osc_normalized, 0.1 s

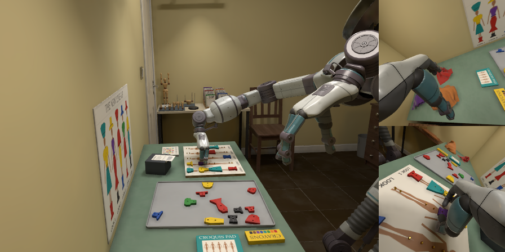R 693 -431 23, -1 4 -100, 1 100 4, 15, tips 24 33 133, 26 83 135, 9 54 89. L 499 416 402, 2 1 -100, -94 -35 -3, 119, tips 22 14 152, 30 -130 154, 6 -130 154. Base. Camera 783 1053 645, -1 -96 -26, -100 1 -2

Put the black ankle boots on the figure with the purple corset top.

[-0.016, 0.091, 0.046, 0.000, 0.000, 0.000, 0.78, -0.004, -0.033, 0.013, -0.010, 0.030, 0.011, 0.000, -0.005, 0.042, 0.000, 0.000, 0.000, 0.000, 0.000, 0.000, -1.00, 0.000, 0.000, 0.000, 0.000, 0.000, 0.000, 0.000, 0.000, 0.000, 0.000, 0.000, 0.000]
